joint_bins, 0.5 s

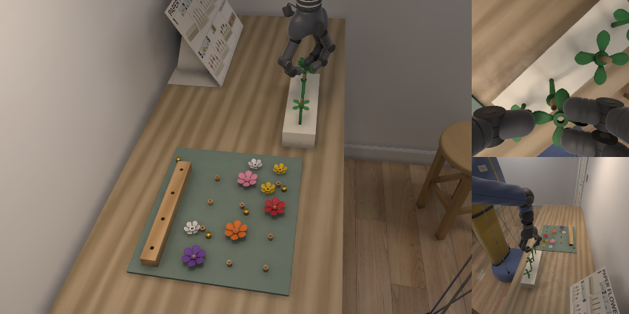R joints 96 54 -115 114 -70 -5 -88, 652 -347 189, -1 -1 -100, -56 -83 1, 23, tips 0 -25 159, 15 20 160, -15 20 160. Torso joints 899. Base. Camera 427 575 817, 31 -63 -71, -92 -38 -6

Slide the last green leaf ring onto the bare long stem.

125 127 129 126 132 125 128 13 128 128 128 128 128 128 128 128 128 128 128 128 128
